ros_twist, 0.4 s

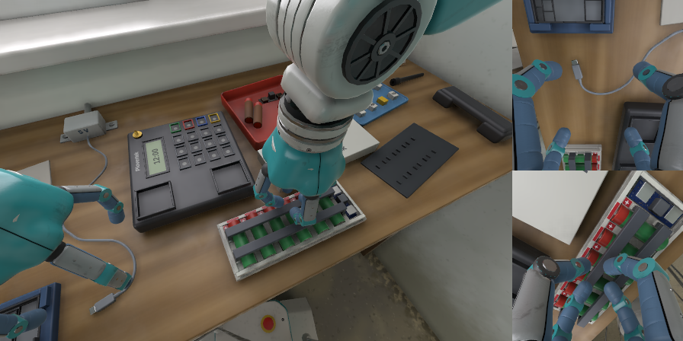R 292 -74 48, 1 0 -100, -100 -8 -1, 23, tips 0 -18 122, 17 0 122, 0 19 122, -17 0 121. L 233 165 74, 0 1 -100, 46 89 1, 91, tips 0 52 123, 52 0 123, 0 -52 123, -52 0 123. Base. Head -7 53. Camera 149 -9 313, 59 -7 -80, -12 -99 0

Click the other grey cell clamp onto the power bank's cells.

right_twist: {linear: {x: -0.007, y: 0.022, z: -0.026}, angular: {x: 0.00, y: 0.00, z: 0.45}}
right_gripper: {position: 0.025}
right_thumb: {thumb_x: 0.000, thumb_y: -0.010, thumb_z: 0.004}
right_index: {index_x: 0.016, index_y: 0.000, index_z: 0.006}
right_middle: {middle_x: 0.000, middle_y: 0.013, middle_z: 0.006}
right_ring: {ring_x: -0.016, ring_y: 0.000, ring_z: 0.009}
left_twist: {linear: {x: 0.000, y: 0.000, z: 0.000}, angular: {x: 0.00, y: 0.00, z: 0.00}}
left_gripper: {position: 0.091}
left_thumb: {thumb_x: 0.000, thumb_y: 0.000, thumb_z: 0.000}
left_index: {index_x: 0.000, index_y: 0.000, index_z: 0.000}
left_middle: {middle_x: 0.000, middle_y: 0.000, middle_z: 0.000}
left_ring: {ring_x: 0.000, ring_y: 0.000, ring_z: 0.000}
cmd_vel: {linear: {x: 0.000, y: 0.000}, angular: {z: 0.000}}
head: {pan: 0.00, tilt: 0.00}
